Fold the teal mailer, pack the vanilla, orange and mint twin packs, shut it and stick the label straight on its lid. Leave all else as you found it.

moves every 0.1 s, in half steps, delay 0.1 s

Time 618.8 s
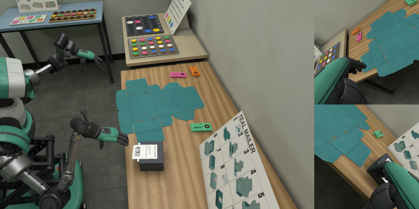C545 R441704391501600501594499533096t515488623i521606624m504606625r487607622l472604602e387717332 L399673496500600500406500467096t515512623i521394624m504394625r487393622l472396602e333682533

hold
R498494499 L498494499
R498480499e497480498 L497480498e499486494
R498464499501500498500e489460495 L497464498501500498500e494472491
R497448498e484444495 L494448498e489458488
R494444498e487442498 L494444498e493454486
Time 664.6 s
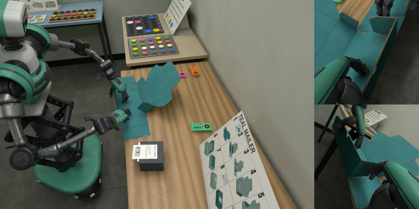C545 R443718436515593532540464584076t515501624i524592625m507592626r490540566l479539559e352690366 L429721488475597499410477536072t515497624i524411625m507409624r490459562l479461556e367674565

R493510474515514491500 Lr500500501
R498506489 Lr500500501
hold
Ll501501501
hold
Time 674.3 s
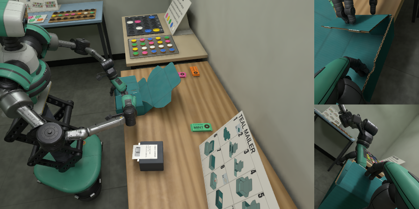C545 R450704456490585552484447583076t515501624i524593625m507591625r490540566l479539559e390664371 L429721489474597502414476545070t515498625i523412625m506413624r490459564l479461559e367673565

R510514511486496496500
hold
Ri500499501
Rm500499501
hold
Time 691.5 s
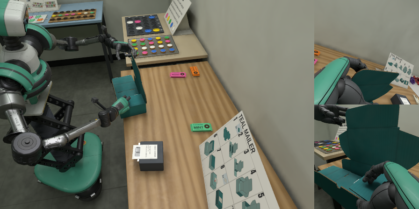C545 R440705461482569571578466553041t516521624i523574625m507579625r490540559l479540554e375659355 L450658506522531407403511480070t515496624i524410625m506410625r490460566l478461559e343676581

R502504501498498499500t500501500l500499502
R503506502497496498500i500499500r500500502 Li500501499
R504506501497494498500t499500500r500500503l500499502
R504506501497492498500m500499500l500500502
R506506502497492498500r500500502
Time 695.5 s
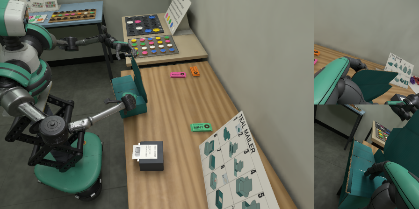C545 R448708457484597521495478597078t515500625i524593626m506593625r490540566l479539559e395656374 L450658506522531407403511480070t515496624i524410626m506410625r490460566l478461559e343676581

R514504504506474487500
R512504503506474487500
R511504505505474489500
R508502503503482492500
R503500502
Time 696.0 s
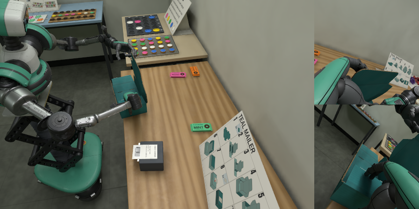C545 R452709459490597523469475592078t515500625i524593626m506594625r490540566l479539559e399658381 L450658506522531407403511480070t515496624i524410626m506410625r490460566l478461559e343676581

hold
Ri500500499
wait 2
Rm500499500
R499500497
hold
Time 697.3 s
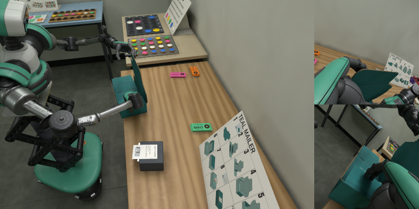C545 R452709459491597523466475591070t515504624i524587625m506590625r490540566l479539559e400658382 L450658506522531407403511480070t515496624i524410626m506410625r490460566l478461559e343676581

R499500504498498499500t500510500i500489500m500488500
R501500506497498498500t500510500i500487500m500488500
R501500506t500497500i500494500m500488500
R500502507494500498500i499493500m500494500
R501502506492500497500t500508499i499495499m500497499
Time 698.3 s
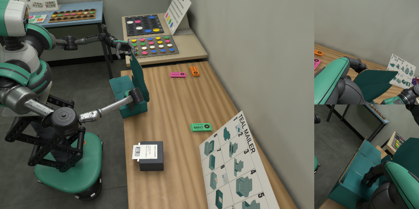C545 R453709461495599513464486592036t515517624i524567626m506569625r490540564l479540558e402656385 L449658512524530408403510478070t515496624i524410626m506410625r490460566l478461559e341675582

R502506504489500495500i499495499 L496498576498490503500
R505508503491500496500 L494500575498490503500
R503508502491500496500 L488504566502492504500
R504510501489498495500t500507499i500495499m500498500 L478508555509496504500
R503510499489496495500 L463516538522500507500
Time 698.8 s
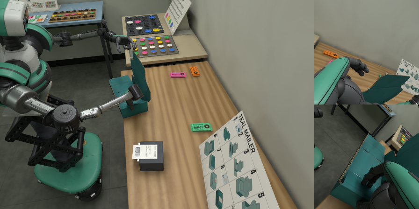C545 R454711461497600505464494593032t515518624i523565625m506567624r490541563l478540557e403655386 L448659529530530410405507470070t515496624i524411626m506410625r490460566l478461559e331670588

R503510499489496495500 L450524525531504508500
R503510499489496495500 L446528517536506507500
R503512499489496495500t499505500 L447528515536508507500
R503512499492496495500 L451524516532506506500e460412521
R501510498493496496500 L457522510529506507500e466418516
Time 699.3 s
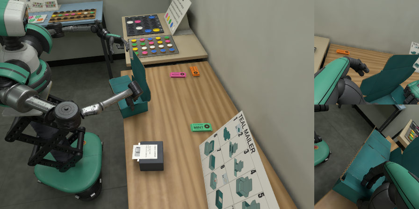C545 R454713461502600494460506592027t515522624i524562625m506565624r490541563l478540557e404653389 L434666537525556421403509475070t515496624i524411626m506410625r490460566l478461559e320656594

R501510498492496497500t500506499i499496500m500498500 L458522506527506506500e473480501
R504510498491496496500t500508499i499496500m500497500r500500499l500500499 L453524510532506506500e471538490
R503510499491496496500t500508498i499495499m500496499r500500498 L453526517529504507500e468554486
R501508498491498496500t500509499i499494499m500496499l500500498 L471514512518504505500
R501508498492498497500t500510498m500496499r500500497l501501498 L491506503
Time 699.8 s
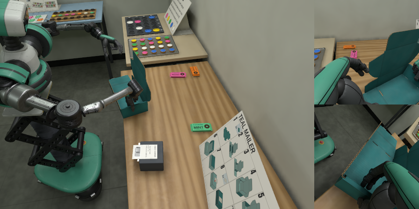C545 R455714460506599488458514590020t515525624i523559625m506561624r490541562l478540556e405652391 L423673540519575437402509482070t515496624i524411626m506410625r490460566l478461559e311653594

R501508498493500496500t500509499m500498500l501501498
R504510498493500496500t500505499i500497499r500500497l501501498
R502510497493500496500t500503500i500498500m500502501r499501498l500500498
R503512495494500498500t500502500i500499500
R503512495492500497500t500502500m500503501r500501501l500500501
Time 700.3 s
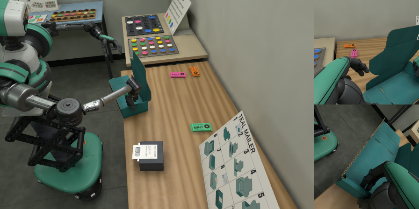C545 R455714460509598482458520589020t515525624i523558625m506560624r490541558l479541553e406651392 L422673540518576438402509483070t515496624i524411626m506410625r490460566l478461559e310654594

R503512495t500501500i500499500r500500502l500499502
R502508497497498498500r500499503
Ri500499500r500499503l501499502
Rt500502499l501500502
R499504497r500500502l501500502
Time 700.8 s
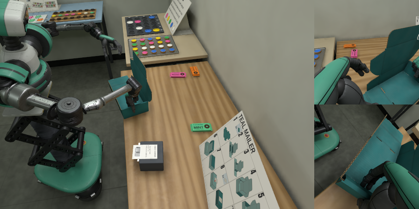C545 R456716460511597479458524588023t515523625i523559625m506562625r490541562l479540555e406651393 L422673540518576438402509483070t515496624i524411626m506410625r490460566l478461559e311654594

Rr500500502
Rt500502500l500499501 L500500500
R499504497497500501500t500507499i500497499m500498500
R501508496496500499500t502520495i499491497m500493497r500500499
R501512496492500497500t503530490i498486494m499488494r500500497l500501498
R501516496491500496500t503531490i497485494m499489495
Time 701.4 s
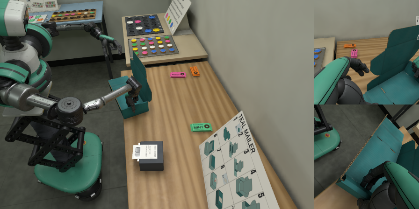C545 R456716460511597477458525587021t515524624i524559625m506560624r490541563l479539557e406651393 L422673540518576438402509483070t515496624i524411626m506410625r490460566l478461559e310654594

R499520494491500496500t503532489i497484494m499488495r500500497l501501498
R500524493489500495500t503534488r500501497l501501498
R501528491489500495500t504535487l500501498
Rt504536487i497484494m500488495l500500498
R502530489t504537486i497483493m500487494r499501498l500501498
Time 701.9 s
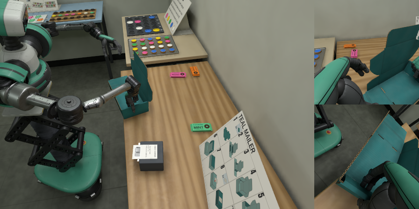C545 R456716460513595473460530587021t515523624i524558625m506559623r490541559l479541554e407650394 L422673540518576438402509483070t515496624i524411626m506410625r490460566l478461559e310654594

R502532489t504538485m499487494
R500532488488498497500t504539485
R500532488t504540484i495483493m498486494r500501499
R500534488
Rt505540483i496484493l500500499
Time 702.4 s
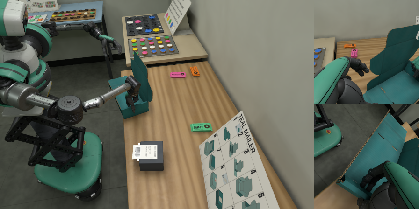C545 R456716460513595473460530586017t515524624i524556624m505557622r490542557l478542552e407650394 L422673540518576438402509483070t515496624i524411626m506410625r490460566l478461559e310654594

R500530493
Rt505534485i499487495m501492497r500500499
R502524494
hold
hold
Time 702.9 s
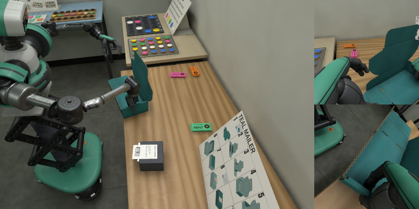C545 R456718459515594470460533585005t515531622i519550622m506552620r490543556l478542551e407650394 L422673540518576438402509483070t515496624i524411626m506410625r490460566l478461559e310654594

R502518494
R502512494
R499508494497502501500
R497506493497506501500
R490506493498510499500
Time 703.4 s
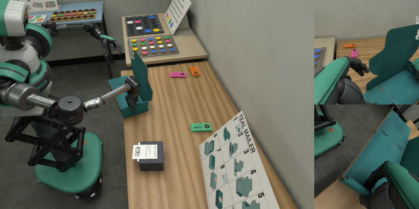C545 R456718459514594470460533586005t514531623i518550623m507552621r490543556l478542551e407650394 L422673540518576438402509483070t515496624i524411626m506410625r490460566l478461559e310654594

R483506493498514499500
R480506494497518501500
R481506497496518499500
R481506497497518498500
R481506497498518499500i501486493m498490494
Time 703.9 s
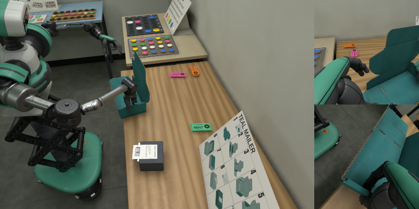C545 R452718458510594469471533590005t514531622i518550623m507552621r490543556l478542551e405650390 L422673540518576438402509483070t515496624i524411626m506410625r490460566l478461559e310654594

R481506497497518501500e495492485
R482506498496516499500
R487506498496510499500
hold
R498506499
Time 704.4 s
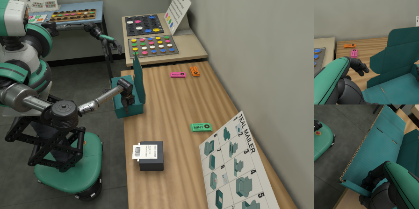C545 R448718457506594468483533593005t515531623i523550623m504553622r490543556l478542551e404649385 L422673540518576438402509483070t515496624i524411626m506410625r490460566l478461559e310654594

hold
Rt504526490i497490495m501491495
R503506499497496501500t501509498i499496499m501497499
R506506499497492501500t500499500i501500500m500501500
R507504500496490499500t499499500i501501500m499502500
R510504499497490501500t499499499i500502499m499503500
R510502499498488499500t499499500i500502500m499503501
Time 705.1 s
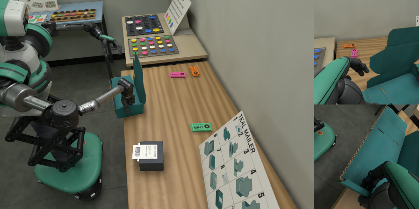C545 R449718458507594467479533592009t515528623i523551623m505554621r490543556l478542551e404649387 L422673540518576438402509483070t515496624i524411626m506410625r490460566l478461559e310654594

R507498500500490500500t500495500i501508501m500507501r500499501l500499501
R506480502503494499500t500489501i502519502m501514503r500497503
R506460502506496502500i501522501m501515502r500498506l501498505
R507452497512498503500t500495501i500514501m502511502r500499504l501499503
R507454493518500505500t500500501i499505501m501506501r500500503l501499505
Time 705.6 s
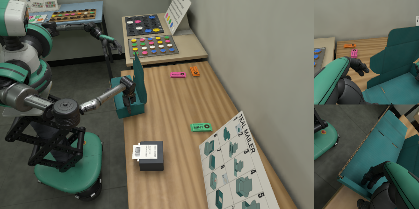C545 R451716458510595469473533591029t515521623i524565624m504565624r490541558l478541552e405648388 L422673540518576438402509483070t515496624i524411626m506410625r490460566l478461559e310654594

R509462489528500509500m501503501r500500502l500499504
R510468488533500512500r500500502
R510472485537502512500r500500502
R510474485537502512500r500500502l501500501
R509480482537500512500r500500502
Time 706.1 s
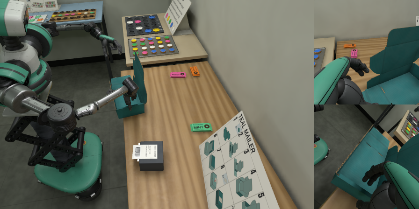C545 R453705456502600494471507595040t515519624i524575626m506574625r490540563l478539559e402649381 L422673540518576438402509483070t515496624i524411626m506410625r490460566l478461559e310654594

R510486481537502512500r500500502
R509498472537504510500
R508508469535506509500
R504510479522506507500
hold
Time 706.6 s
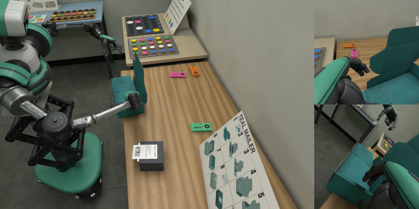C545 R455702452493596526474473593040t515519624i524575626m506574625r490540566l479539559e397655376 L422673540518576438402509483070t515496624i524411626m506410625r490460566l478461559e310654594

R500500500502500501500
hold
hold
R506510499498496499500
R510522499500494500500
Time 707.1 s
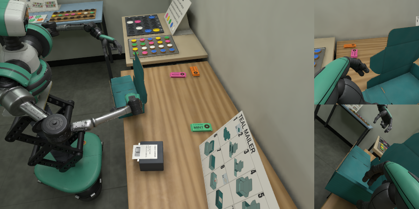C545 R455703451492595530475469592040t515519624i524575626m506574625r490540566l479539559e396657375 L422673540518576438402509483070t515496624i524411626m506410625r490460566l478461559e310654594

R507526500500494500500
R503522499
R501526498
R500530500
R500530500
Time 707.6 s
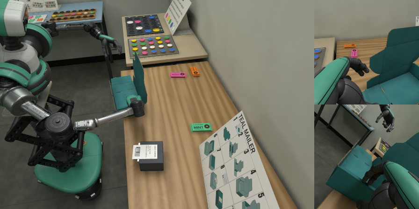C545 R457706451491595531472468590041t515519624i524575626m506576624r490540566l479539559e398658379 L422673540518576438402509483070t515496624i524411626m506410625r490460566l478461559e310654594

Rm500498502
Ri500499500
Rm500497503
Rm499497503
Le503520495
Rm499497504 Le505542489
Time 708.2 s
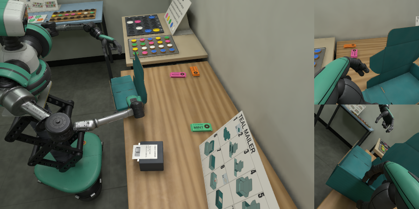C545 R457707451491594533472466590041t515519624i524575626m507576624r490540566l479539559e398659379 L422673540518576438402509483070t515496624i524411626m506410625r490460566l478461559e310654594

Le508556484
Le510558481
R499520497t500495500i500504500m499502503 L508508491506498502500t500494500i500504500m500505500e516540487
R497502498t500490500i500510500m499510503 L518520469519498503500e533496505
R494484506490502501500t500486500i500514500m499517502 L524532449531498504500t500494500i500504500m500505500e553472513
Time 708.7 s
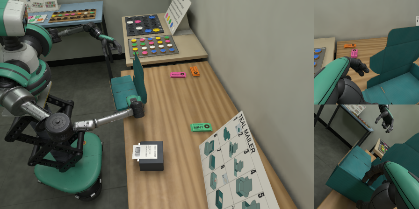C545 R457706451491594533472466590042t515518625i524575626m506575625r490540566l479539559e398659379 L422673540518577439402509483068t515495624i524412626m506411625r490460566l478461559e313666590

R487470523487504498500m500517501 L525536440537496502500i500504500m500504500e571496501
R481460540480506494500m501506498 L522536440539496502500t500495500i500502500r500500499
R474466562473506494500m501499498 L521534439539496502500t499500500m500501500r499500500
R472472575468508494500 L522536438538496504500t500496500i500502500m500502500
R471476581467508493500m500499499 L523538436537496502500t500501500m500501500
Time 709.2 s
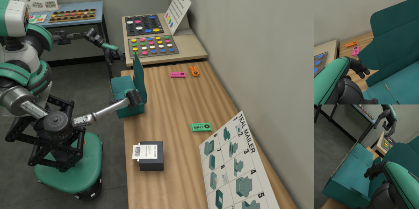C545 R453700458495598519475480595070t515505625i524589626m506591626r490540566l479539559e399653377 L428683526516593466402511483055t515487624i524417626m506418625r490460566l478461559e331669588

R475480567472508491500 L524540437537498502500i500501500
R485488538484506495500 L522544440534498503500r501500500
L521552449529498503500
R498498499 L519566460523498501500
L520580473514498500500
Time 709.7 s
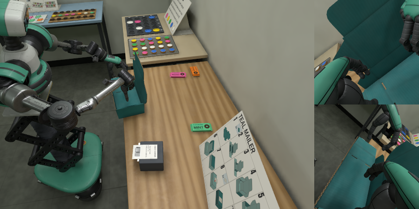C545 R449696470500600500480500598070t515504624i524589626m506589625r490540566l479539559e403647383 L434695512514599496402513485054t515488624i524418626m506419625r490460566l478461559e352680574

L520594484
L520596494e487520487
L524586499500502500500
R500500500 L531564504
L539538506
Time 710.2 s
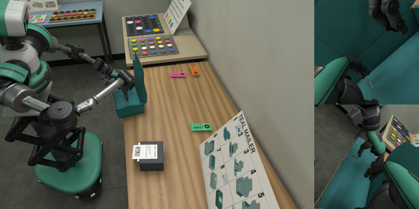C545 R448696470500600500480500598070t515504624i524589626m506589625r490540566l479539559e403647383 L440717509514599502402514485054t515488624i524418626m506419625r490460566l478461559e352685568

L547516509
L550502511
L530490513498504499500
L481468521498514499500
L449456526501518498500
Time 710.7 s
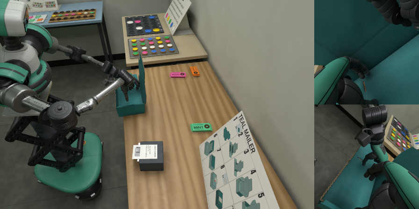C545 R449696470500600500480500598070t515504624i524589626m506589625r490540566l479539559e403647383 L450722511513599502402514486054t515488624i524418626m506419625r490460566l478461559e356686564

L457470518500512500500
hold
hold
hold
hold
